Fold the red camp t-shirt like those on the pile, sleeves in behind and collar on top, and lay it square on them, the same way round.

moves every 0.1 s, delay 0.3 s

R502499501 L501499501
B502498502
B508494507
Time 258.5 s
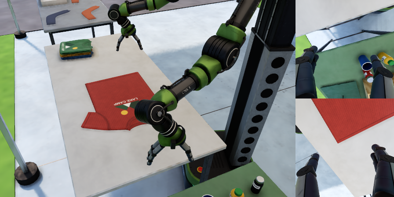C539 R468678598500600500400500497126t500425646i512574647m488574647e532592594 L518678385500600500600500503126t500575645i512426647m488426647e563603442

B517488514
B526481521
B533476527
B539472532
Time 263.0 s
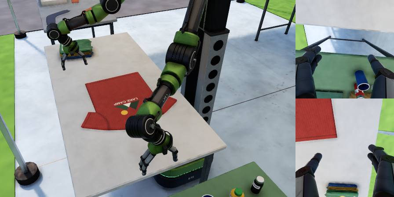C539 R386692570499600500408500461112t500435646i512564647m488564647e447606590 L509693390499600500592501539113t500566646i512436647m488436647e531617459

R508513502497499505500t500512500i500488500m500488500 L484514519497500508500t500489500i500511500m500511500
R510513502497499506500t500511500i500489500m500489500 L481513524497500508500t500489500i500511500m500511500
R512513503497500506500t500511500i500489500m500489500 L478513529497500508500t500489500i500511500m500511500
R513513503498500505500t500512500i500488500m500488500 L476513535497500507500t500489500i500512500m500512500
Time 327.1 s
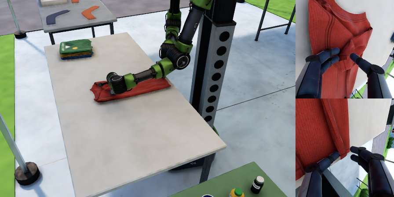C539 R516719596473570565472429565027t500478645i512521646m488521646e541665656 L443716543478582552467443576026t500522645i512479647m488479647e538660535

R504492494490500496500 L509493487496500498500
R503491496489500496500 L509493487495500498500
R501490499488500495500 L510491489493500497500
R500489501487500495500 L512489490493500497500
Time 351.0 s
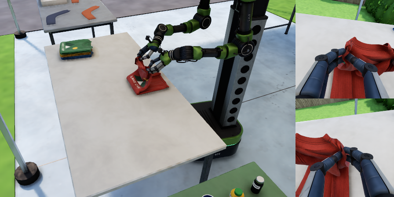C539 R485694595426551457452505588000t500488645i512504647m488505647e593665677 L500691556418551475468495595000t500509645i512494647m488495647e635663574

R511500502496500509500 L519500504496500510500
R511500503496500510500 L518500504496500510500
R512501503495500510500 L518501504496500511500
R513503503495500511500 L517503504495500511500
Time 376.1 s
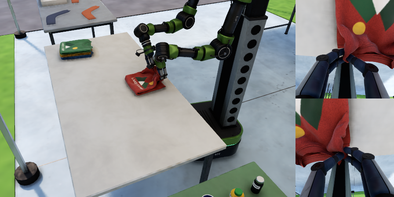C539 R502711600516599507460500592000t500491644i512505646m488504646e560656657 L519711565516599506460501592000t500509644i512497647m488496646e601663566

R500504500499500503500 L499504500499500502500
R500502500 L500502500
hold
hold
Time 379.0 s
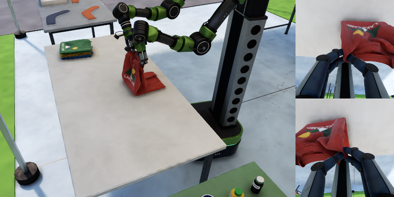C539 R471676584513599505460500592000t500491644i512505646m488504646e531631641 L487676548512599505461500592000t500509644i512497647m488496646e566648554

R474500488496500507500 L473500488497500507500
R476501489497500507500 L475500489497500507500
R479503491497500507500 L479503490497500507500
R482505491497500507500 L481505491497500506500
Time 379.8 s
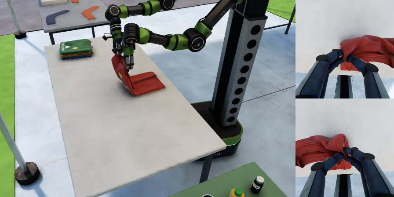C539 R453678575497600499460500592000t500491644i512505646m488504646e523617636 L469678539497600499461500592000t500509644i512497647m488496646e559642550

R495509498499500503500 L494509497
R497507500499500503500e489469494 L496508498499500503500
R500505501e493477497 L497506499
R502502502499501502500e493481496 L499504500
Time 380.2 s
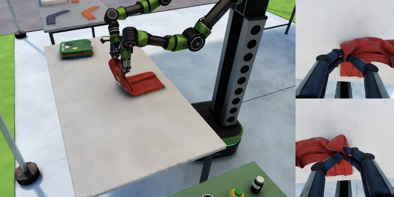C539 R448682573493600497460500592000t500491644i512505646m488504646e519609634 L465682537492600497460500592000t500509644i512497647m488496646e558641550

R503501502e497490499 L500502501
L500500501499500501500
hold
hold
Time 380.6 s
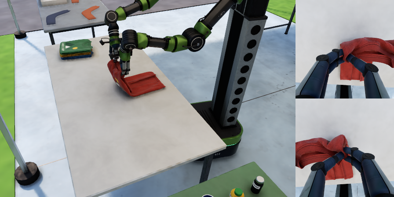C539 R447685572491599496461500592000t500491644i512505646m488504646e516600632 L464684536491599496461500592000t500509644i512497647m488496646e558641550

hold
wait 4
R505498503e502512502 L503499502501500499500
R507498504500499499500e505523504 L506499503
R510499505501499498500e510532506 L509499504501500498500
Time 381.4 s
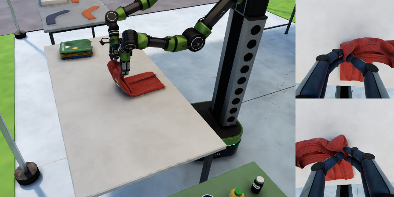C539 R447685572490599496461500592000t500491644i512505646m488504646e516598632 L464684536490599495461500592000t500509644i512497647m488496646e558641550

R514499507501500497500e511535507 L512499505501500497500
R518498509502500496500e512533507 L514499507502500496500
R520498511502500495500 L517499508502500495500
R523499512502500494500 L521501510503500494500
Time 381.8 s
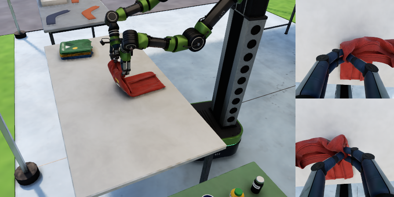C539 R448685572492600496460500592000t500491644i512505646m488504646e518605633 L465685536491600496461500592000t500509644i512497647m488496646e559642550

R524500512502500494500 L523501511503500493500
R525501512503500493500 L524501511503499492500
R526501512503500493500 L525502511503499492500
R526502513503500492500 L525503512503500492500
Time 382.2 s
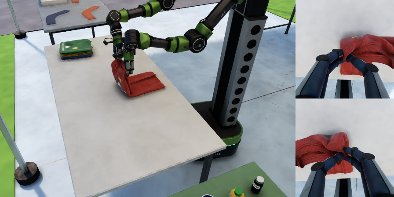C539 R455685576498600499460500592000t500491644i512505646m488504646e524621637 L472685539498600500461499592000t500509644i512497647m488496646e562644551

R526503513504500492500 L525503512503500492500
R526505513504500492500 L526505513503500492500
R526507513503499493500 L526507513503500492500
R527509514503500493500 L527509513503500493500
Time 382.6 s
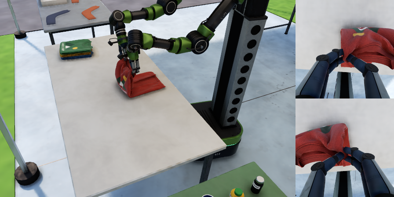C539 R463686580506600502460500592000t500491644i512505646m488504646e528626639 L479686543506600503460500592000t500509644i512497647m488496646e564647552

R526510514503500493500 L526510513503500493500
R526511513503500493500 L526511513503500494500
R525513513502500494500 L525512513503500495500
R525514513502500496500 L525514512502500496500
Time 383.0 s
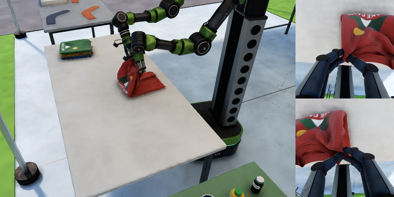C539 R472688584515599506460500592000t500491644i512505646m488504646e532632641 L489688547515599507460500592000t500509644i512497647m488496646e568650554

R524515513501500497500 L524515512501500497500
R524516512 L524516512
R523517512500500500500 L523517511
R522519511500500501500 L522519510499500501500
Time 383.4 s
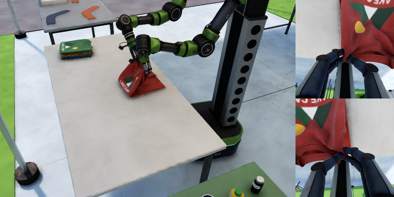C539 R481693589522597509460500592000t500491644i512505646m488504646e537638644 L497693552522597510460499592000t500509644i512497647m488496646e574653556

R522521511499500503500 L522520510499500503500
R521521510498500504500 L521521510498500504500
R520522510498500505500 L520521510498500506500
R517521509497500506500 L518521509497500506500
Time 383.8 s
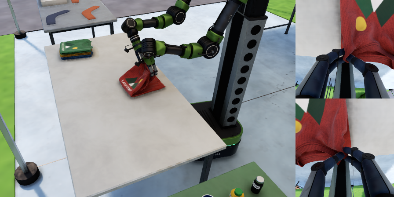C539 R489699593522597510460500592000t500491644i512505646m488504646e544645648 L505699555523597510460500592000t500509644i512497647m488496646e582657559

R516520508497500506500 L516520508497500506500
R514518507497500506500 L513518507497500506500
R512517506498500506500 L511516506498500506500
R509515505498500505500 L509514504498500505500
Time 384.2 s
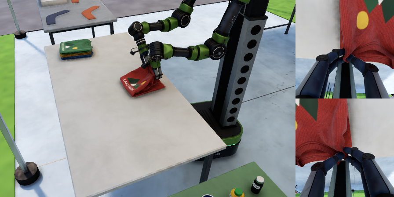C539 R496707596517598507460500592000t500491644i512505646m488504646e553652653 L512707559517598508460500592000t500509644i512497647m488496646e593661563

R508512504498500504500 L508512503498500504500
R506509503499500503500 L506509502499500503500
R505507502499500502500 L505507502499500502500
L503504502
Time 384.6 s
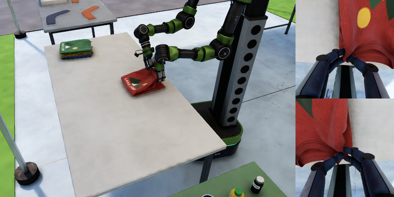C539 R500713598510599504460500592000t500491644i512505646m488504646e561657657 L516713561510599505460500592000t500509644i512497647m488496646e601663565

hold
L501500501500500501500
hold
hold
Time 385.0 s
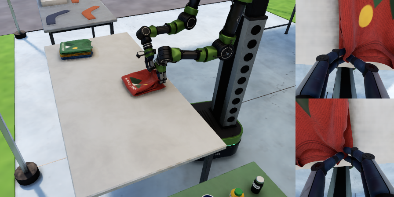C539 R501716599507600503460500592000t500491644i512505646m488504646e563658659 L517716561507600503460500592000t500509644i512497647m488496646e604664566

hold
hold
R502500502500500501500 L503500501
R504501502500500502500 L504501501499500501500
R505502503499500503500 L506501501499500502500
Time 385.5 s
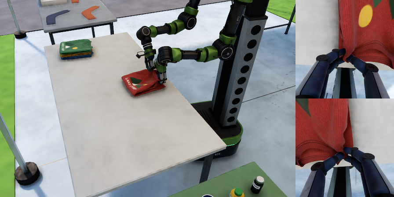C539 R501716599507600503460500592000t500491644i512505646m488504646e563658659 L517716561506600503460500592000t500509644i512497647m488496646e604664566

R506502503499500504500 L507502502498500503500
R507502503498500504500 L508502502498500504500
R507502503499500504500 L508502502
R506502503499500503500 L507502502499500503500
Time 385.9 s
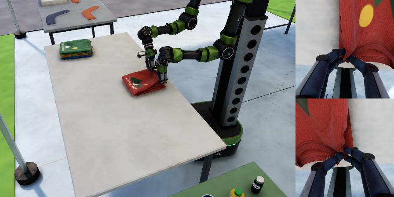C539 R502717599505600502460500592000t500491644i512505646m488504646e565659660 L519717561505600502460500592000t500509644i512497647m488496646e606664567

R504502503499500502500 L505501501499500502500
R503501502 Lm500523487
hold
hold
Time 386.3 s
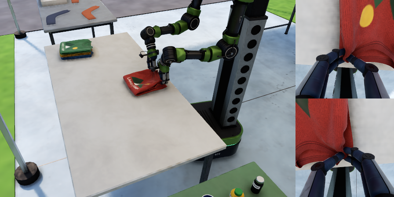C539 R504718600500600501460500592000t500491644i512505646m488504646e570661663 L521718562501600500460500592000t500509644i512497647m488496646e611665568

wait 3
Rt500523486i500480489m500481489 Lt500475485i500521488m500520489
R500500502t500509494i500494495m500495495 L501499500t500490494i500505495m500505496
R499499503t500492501i500511500m500512500 L502499498t500507500i500488499m500488500
R499499504t500486502i500516500m500518501 L502499497500500501500t500514501i500482500m500482500
R499499504t500484503i500517501m500519501 L502500496t500516503i500481501m500481501
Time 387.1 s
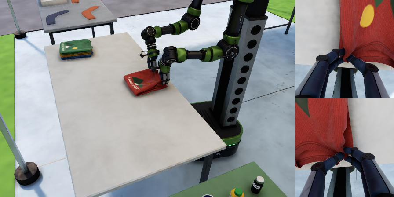C539 R504718600500600500460500592000t500491643i512506646m488504646e570661663 L521718562501600500460500592000t500509644i512496647m488496646e612665568

R499499504i500511501m500512501 L502500496t500512502i500487501m500488501
R498499505t500496500i500504500m500504500 L502499496t500504500i500495500m500496500
R498499505 L502499495
R497499506t500501500 L502499495t500499500i500501500m500501500
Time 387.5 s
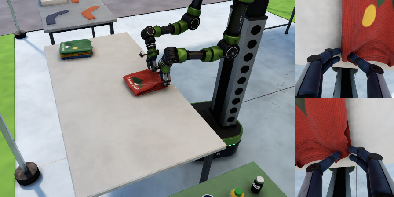C539 R504718601500600500460500592025t500478645i512520646m488520646e570661663 L522718561500600500460500592025t500522645i512480646m488479646e612665568

R497498507 L503499494t500499500
R496498508 L503498493
R496498508 L503497491
R495497509 L503497490
